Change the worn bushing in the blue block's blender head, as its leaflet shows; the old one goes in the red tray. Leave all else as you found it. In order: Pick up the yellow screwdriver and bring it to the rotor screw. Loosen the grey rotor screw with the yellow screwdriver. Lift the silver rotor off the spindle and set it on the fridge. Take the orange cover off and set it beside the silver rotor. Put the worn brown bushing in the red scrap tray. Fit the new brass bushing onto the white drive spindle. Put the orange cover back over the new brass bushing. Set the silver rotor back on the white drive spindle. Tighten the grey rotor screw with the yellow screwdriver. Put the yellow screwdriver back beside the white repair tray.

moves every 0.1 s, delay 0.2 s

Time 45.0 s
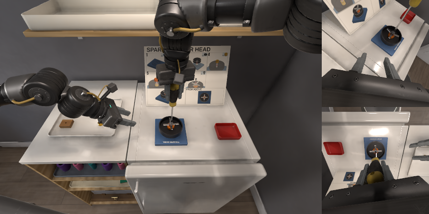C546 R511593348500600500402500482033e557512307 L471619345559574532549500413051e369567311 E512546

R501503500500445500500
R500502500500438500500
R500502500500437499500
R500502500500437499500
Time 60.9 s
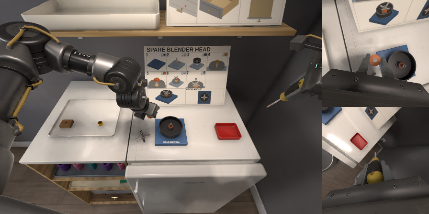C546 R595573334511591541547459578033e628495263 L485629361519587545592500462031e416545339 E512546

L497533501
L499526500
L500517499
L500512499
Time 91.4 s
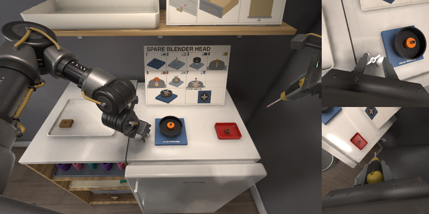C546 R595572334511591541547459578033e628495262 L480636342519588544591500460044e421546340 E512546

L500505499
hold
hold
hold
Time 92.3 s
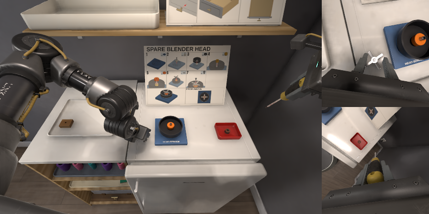C546 R595572334511591541547459578033e628495262 L480642342519588544591500460044e420553340 E512546

hold
L500500500
hold
hold
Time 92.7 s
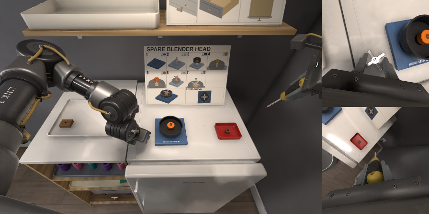C546 R595572334511591541547459578033e628495262 L480644342519588544591500460044e420555340 E512546

L500500500500500500460
L500500500500500500460
L500500500500500500460
L500500499500500500468
hold
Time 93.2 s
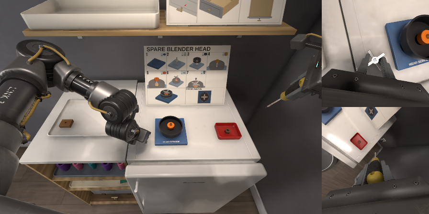C546 R595572334511591541547459578033e628495262 L480644342519588544591500460018e420555340 E512546

L500500500
L500494500
L500483500
L502472500
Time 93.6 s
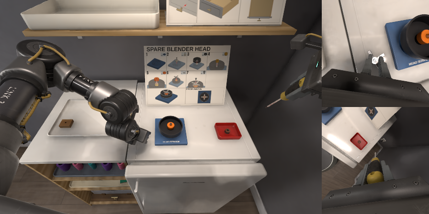C546 R595572334511591541547459578033e628495262 L480644342519588544591500460018e420554340 E512546

L504465501500501500500
L509464502500502500500
L515468503500503500500e509468498
L524476505500504500500
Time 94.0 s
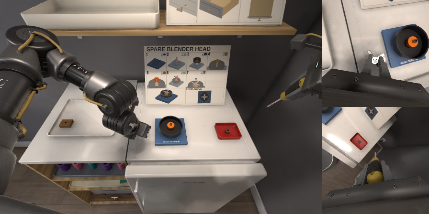C546 R595572334511591541547459578033e628495262 L482632343520588544591500458018e421543340 E512546

L534483507500506500500
L542489509500508500500
L549494511500509500500
L546499510500509499500
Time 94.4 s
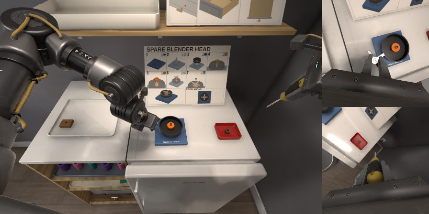C546 R595572334511591541547459578033e628495263 L494624345523588542588500452018e429537340 E512546

L539501508500508499500
L528504506500506499500
L516508503e512506501
L506509501
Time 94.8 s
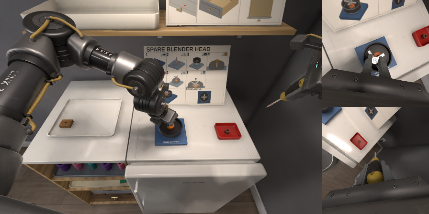C546 R595572334511591541547459578033e628495262 L510625349527588539582500443018e438540341 E512546

hold
hold
hold
hold
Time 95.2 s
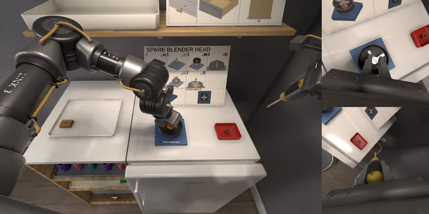C546 R595573334511591541547459578033e628495263 L511627349528588539581500442018e439542341 E512546

L500500500
L500501500
L500502500
L500502500
L500502500
L500502500
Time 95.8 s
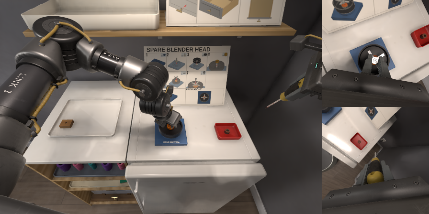C546 R595573334511591541547459578033e628495263 L511628349528588539582500442018e439542341 E512546

hold
hold
hold
L500502500
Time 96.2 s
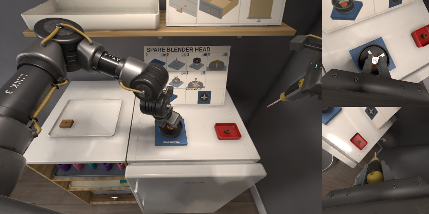C546 R595573334511591541547459578033e628495263 L511629350528588539582500442018e439543341 E512546

L500503500
hold
hold
L500501499
L500502499
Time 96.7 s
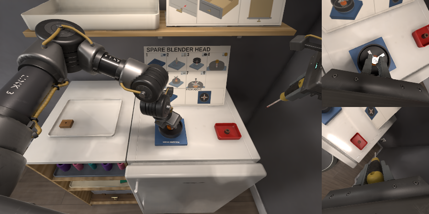C546 R595573334511591541547459578033e628495263 L511629350528588539582500442018e439543341 E512546

L500503500
L500503500
hold
hold
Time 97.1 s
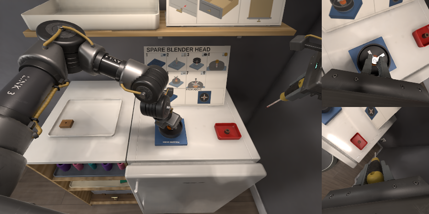C546 R595573334511591541547459578033e628495263 L511631350528588539582500442018e439544342 E512546

hold
L500501500500500500532
hold
hold
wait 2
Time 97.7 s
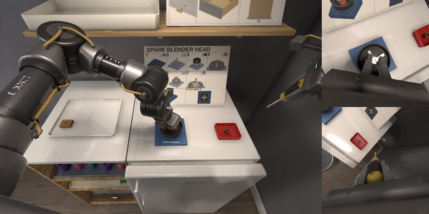C546 R595573334511591541547459578033e628495263 L511631350528588539582500442028e439545342 E512546

hold
R496500500500499500500 L499496499500501501500
R484502503498497499500 L498485499501503501500
R470504506495494499500 L495476499501505501500
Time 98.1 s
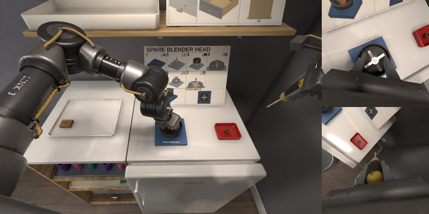C546 R595573334511591541547459578033e628495263 L511631350528588539582500442050e439544342 E512546

R454506509492491498500 L484474499502508499500
R444507510491489498500 L470479498503510497500
R439508511491487498500e452493536 L457486497504513495500
R439508511491487498500 L449493495504514493500
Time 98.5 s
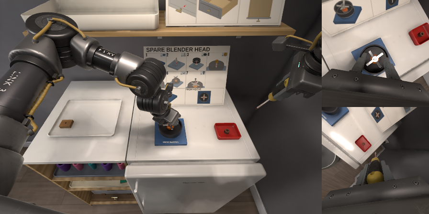C546 R581575336509593534539465585033e615492274 L507623349531587538576501435050e429539341 E512546

R440508510491487499500 L445497494504514492500
R440507510491487500500 L446497494504514492500e402525461
R441508510491487500500 L450497494504514493500
R442508511491487500500 L457497495505513494500
